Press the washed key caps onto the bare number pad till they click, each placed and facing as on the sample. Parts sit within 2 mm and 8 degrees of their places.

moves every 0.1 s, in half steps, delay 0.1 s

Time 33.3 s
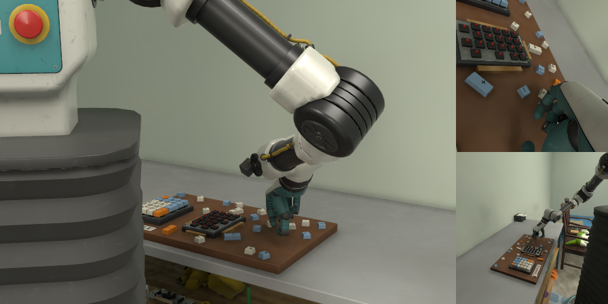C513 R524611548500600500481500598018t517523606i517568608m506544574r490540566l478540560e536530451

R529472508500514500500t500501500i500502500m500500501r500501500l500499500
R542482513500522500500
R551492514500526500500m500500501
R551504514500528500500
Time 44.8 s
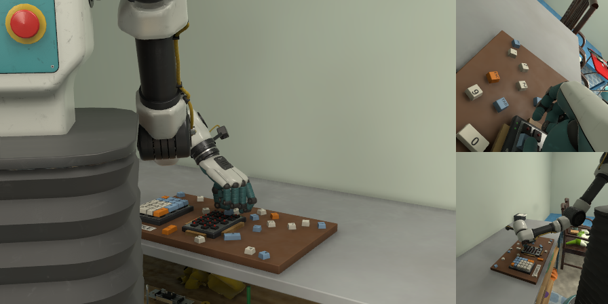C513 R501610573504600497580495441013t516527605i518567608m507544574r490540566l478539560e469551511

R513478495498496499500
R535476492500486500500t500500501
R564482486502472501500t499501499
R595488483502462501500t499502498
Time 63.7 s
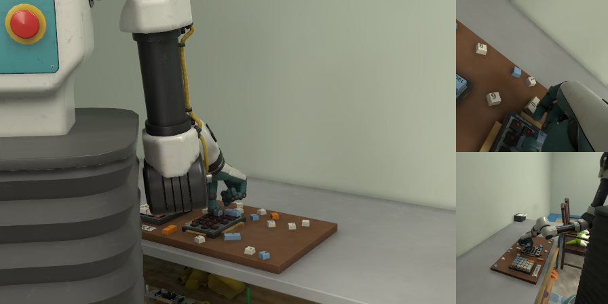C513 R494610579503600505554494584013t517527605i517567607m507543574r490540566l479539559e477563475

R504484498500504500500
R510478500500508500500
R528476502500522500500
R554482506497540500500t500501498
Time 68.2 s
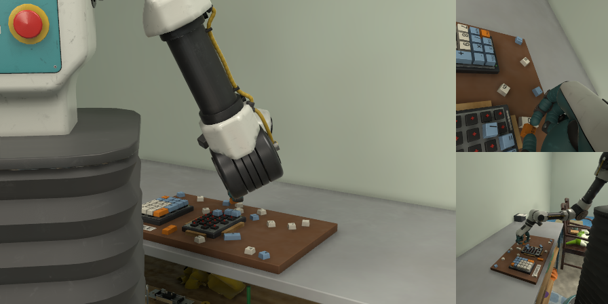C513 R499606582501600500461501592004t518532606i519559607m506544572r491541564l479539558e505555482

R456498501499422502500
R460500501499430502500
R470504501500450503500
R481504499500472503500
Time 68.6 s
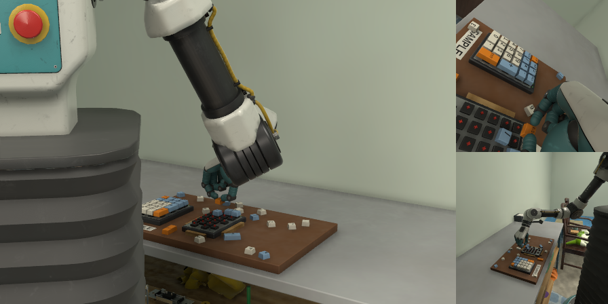C513 R491606582501600500421500562004t518532606i519559607m506544572r491541564l479539558e503553491

R492502497499488502500
hold
hold
R501498498500504500500
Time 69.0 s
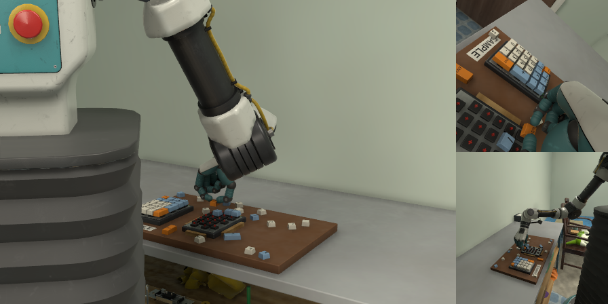C513 R490607582500600500416500555004t518532606i519559607m506544572r491541564l479539558e503552493

R501500498
R501504498
R501508498
R498508499
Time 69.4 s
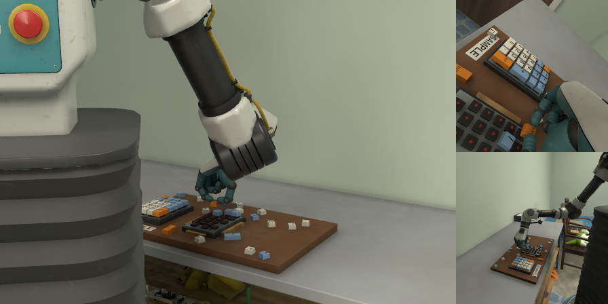C513 R490608582499600500417500556004t518532606i519559607m506544572r491541564l479539558e503552493

R498508499
R498506499501502498500
R498504499
hold
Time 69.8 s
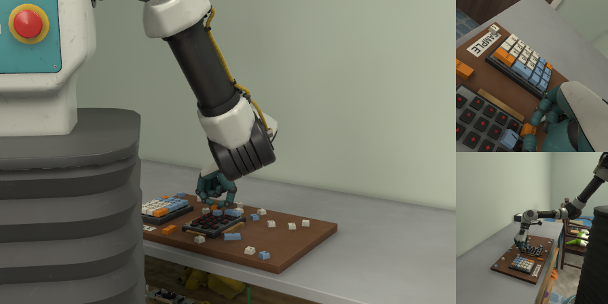C513 R490610582500600500418500557004t518532606i519559607m506544572r491541564l479539558e502553492

hold
hold
R498498499500492500500
R497498498500486500500
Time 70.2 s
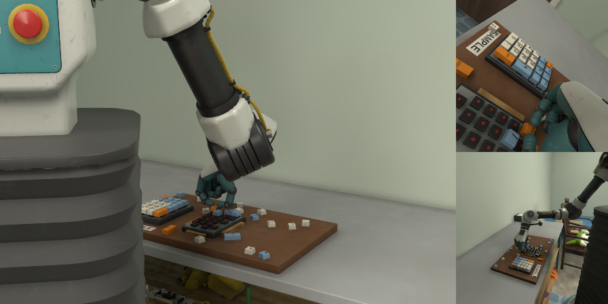C513 R490610582500600500418500557004t518532606i519559607m506544572r491541564l479539558e502553493

R498496499500488500500
hold
hold
hold
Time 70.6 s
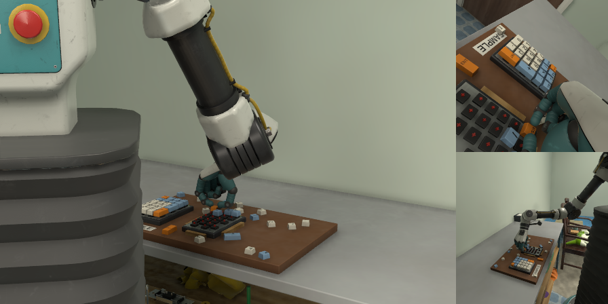C513 R490610582500600500414500551004t518532606i519559607m506544572r491541564l479539558e502552494

hold
hold
Rt500498500i500502500
Rt500495500i500505500
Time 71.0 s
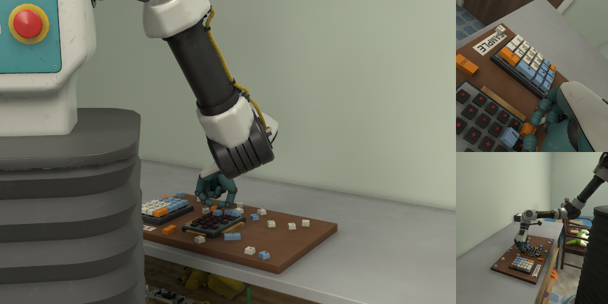C513 R490610582500600500414500551004t518532606i519559607m506544572r491541564l479539558e502552494

Rt500494500i499508500m500500501
Rt500497500i499507500r500500501l500500501
hold
Rm500500501r500500502l500500502
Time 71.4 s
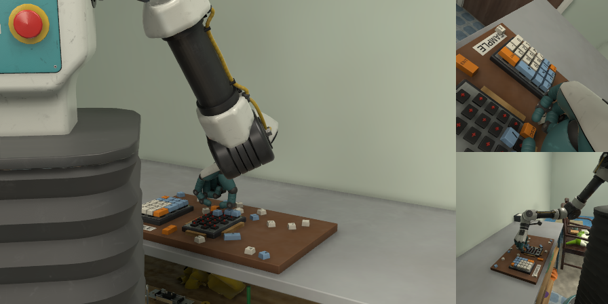C513 R490610582500600500414500551014t518526606i518566607m506544573r491541565l479539558e502552494

Rt500500501
R498494499
R498490499
R498486499
R497486498
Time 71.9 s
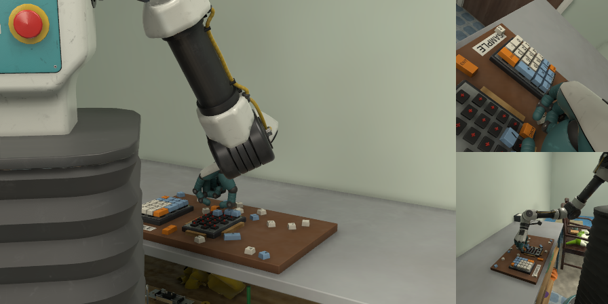C513 R490610582500600500414500551014t518527607i518567607m506543574r491541566l479539560e502552494

hold
hold
hold
R488498506502500504500
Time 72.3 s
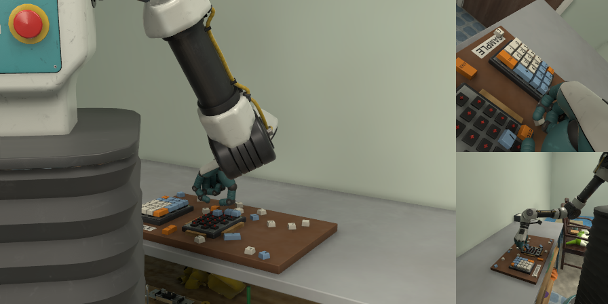C513 R490608582500600500414500551014t518527607i518567607m506543574r491541566l479539560e502552494

R476498513506500509500
R475500514506500509500
R484502509
R491506503
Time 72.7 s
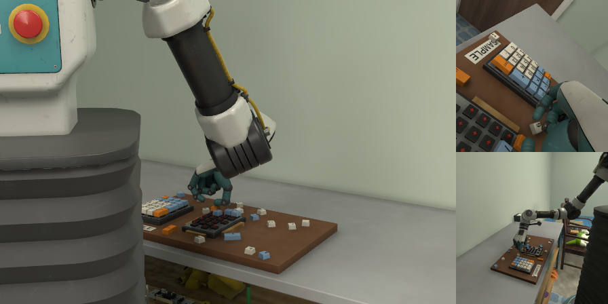C513 R486609585495600503414494551014t518527607i518567607m506543574r491541566l479539560e501552495

R496512499
R498514499
R498518496
Rt499499501
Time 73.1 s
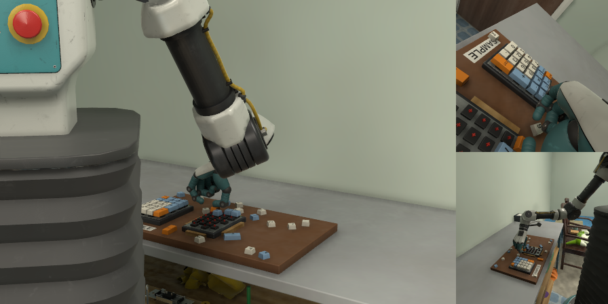C513 R486610585496600503414494551013t518528605i518567607m506543574r491541566l479539560e500552496

R497514498499500502500t499498502
hold
hold
R497500498t499497504
R497486498
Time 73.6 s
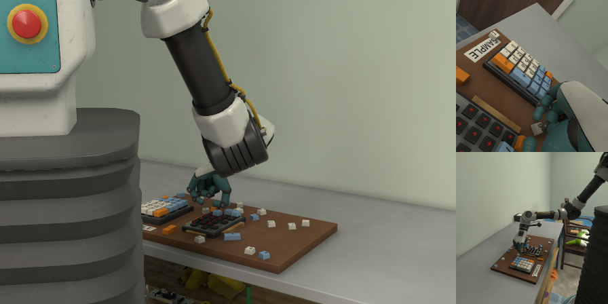C513 R486610585496600503414495551013t517527604i518567607m506543574r491541566l479539560e500552496

R502478494499506502500t500497504
R508476486500514500500t500499502
R515480464500532500500t501501499
R524486444500548500500
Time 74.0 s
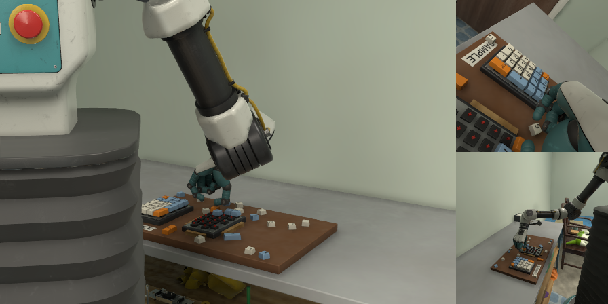C513 R487607583495600503418495557016t517525608i518567607m506543574r491541566l479539560e504553489

R532492430498562499500
R534496424500570497500
R534498424498572499500
R535498422498572499500
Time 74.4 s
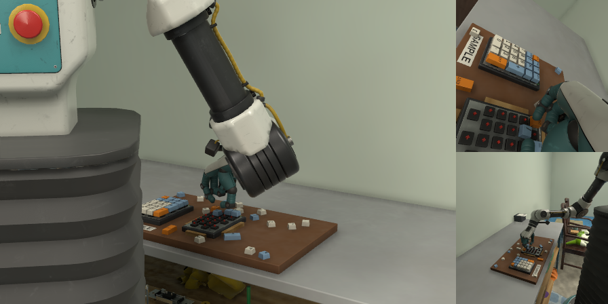C513 R494606570498600503449496586015t517526607i518567607m506543574r491541566l479539560e511553466

R535496425498572499500
R535498425498574499500
R535498425498574499500
R535500422498574499500
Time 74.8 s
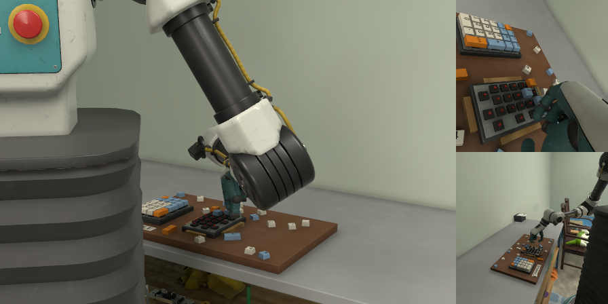C513 R501606554499600503496497600015t517526607i518567607m506543574r491541566l479539560e511551448

R537500423497574498500
R537502423496574499500
R535506425496574499500
R535514425496572499500
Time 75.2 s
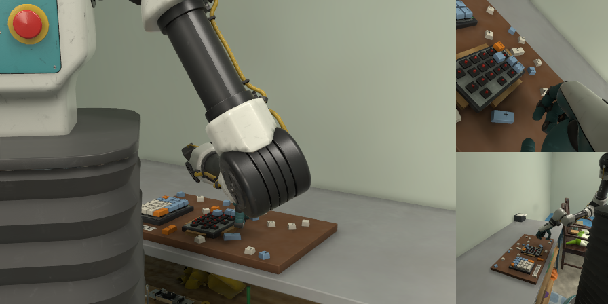C513 R508606539500600502544499590015t517526607i518567607m506543574r491541566l479539560e507549436

R533524428496568499500
R529532437498560499500
R520532458498544499500
R509524477498526499500
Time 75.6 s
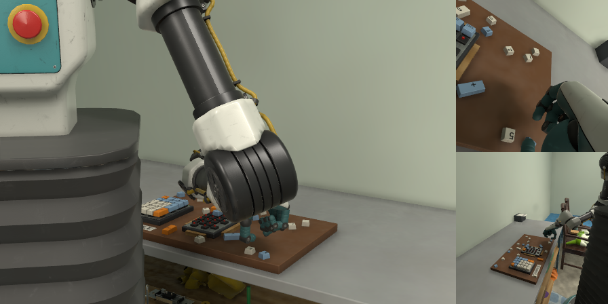C513 R515611525500600501578500562015t517526607i518567607m506543574r491541566l479539560e502549430

R503514492
hold
hold
hold
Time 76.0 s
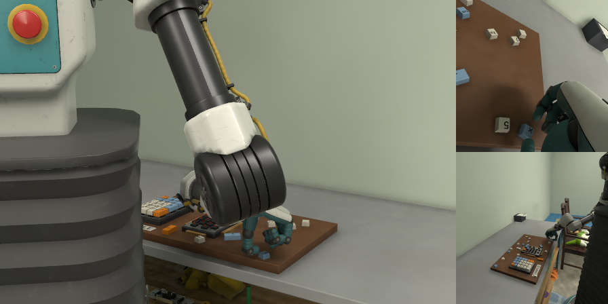C513 R516614523500600500582500557015t517526607i518567607m506543574r491541566l479539560e500550430

hold
hold
R498498503
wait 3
R497504500t500505500i500496501
R498510499500502500500
Ri500495500
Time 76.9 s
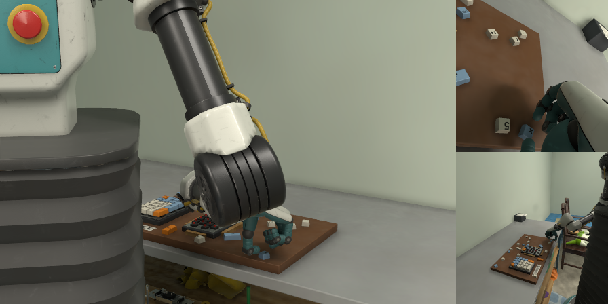C513 R516615523500600500582500557012t517528607i518566608m506543574r491541566l479539560e500550430

R499502502i500494500
Rt500502500i501495500
Ri501495500
Rt500503500i501494500
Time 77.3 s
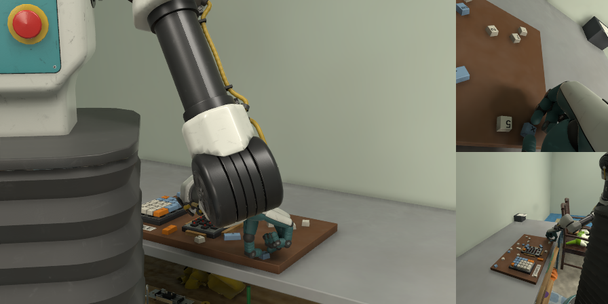C513 R516616523500600500583500556005t517532607i518560608m506543574r491541566l479539560e500550431

Rt500503500i500494500
Rt500500499i500499499r499500499l500500499
R497500500m500500499
Rr500500498l500500498
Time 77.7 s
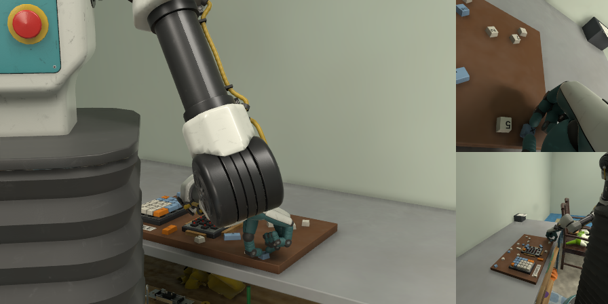C513 R516615523500600500583500556004t517531607i518558609m506543574r490541566l478539559e500550431

Rm500500498
hold
hold
R497484508500494500500
R495470518500484500500
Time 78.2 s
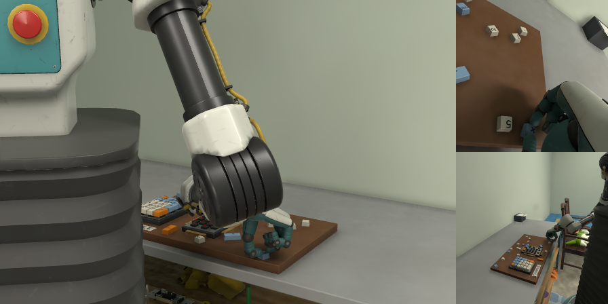C513 R516616523500600500583500556004t517531607i518558608m506543572r490541564l478539558e500550431

R488462538498466499500i500499499
R483462556498446499500
R478466570500430500500
R475470575500422500500
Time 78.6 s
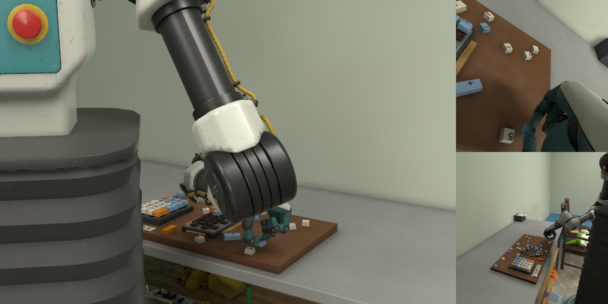C513 R514609531500600500565500576004t517531607i518558608m506543572r490541564l478539558e508548434

R472480575500420500500
R469488576502418501500
R467494572502418501500
R465496571500418500500
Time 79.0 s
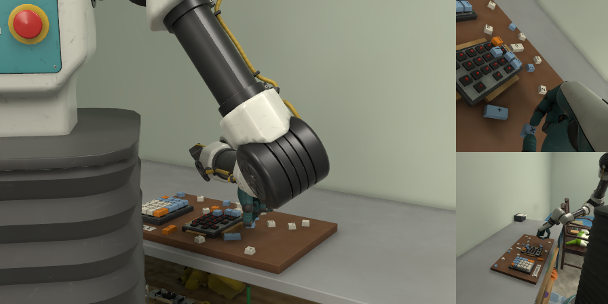C513 R508606546500600500515500599004t517531607i518558608m506543572r490541564l478539558e517546445

R464496570500418500500
R464496570500418500500
R465498568499418502500
R466498569499418502500
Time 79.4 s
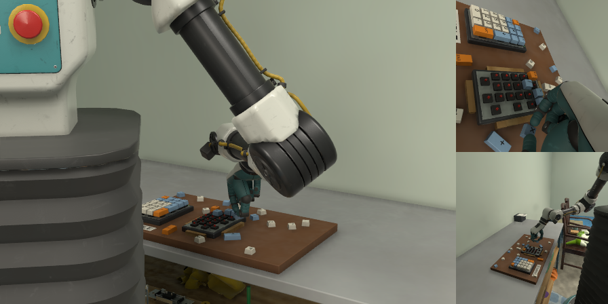C513 R502606559501600500461501592004t517531607i518558608m506543572r490541564l478539558e519548462

R467500565500422503500t500501499i500499500
R468502556500432503500
R477502540502452501500
R485502521500472500500
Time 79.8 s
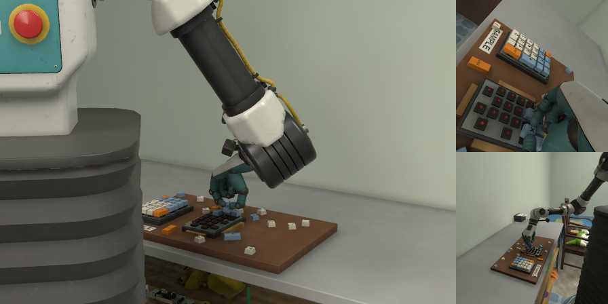C513 R496607572500600500421500562004t517532606i518558608m506543572r490541564l478539558e513551481

R493502507500488500500
hold
hold
hold
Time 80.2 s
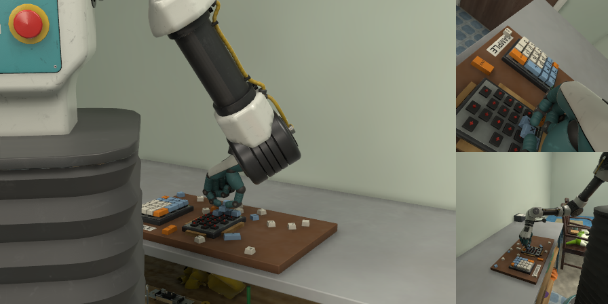C513 R495607574500600500416500555004t517532606i518558608m506543572r490541564l478539558e511551484

hold
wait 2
R500496497
hold
hold
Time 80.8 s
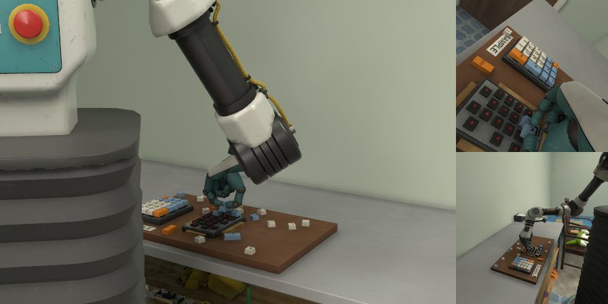C513 R495607573500600500417500555004t517532606i518558608m506543572r490541564l478539558e511551484

hold
R500498497500502500500
R501500496500504500500
R501504496
R498506499
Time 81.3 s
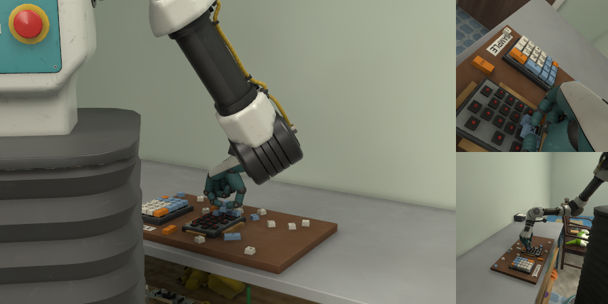C513 R495608573500600500418500557004t517532606i518558608m506543572r490541564l478539558e512551483

R496508499
R497506500
R498504499
R498502499
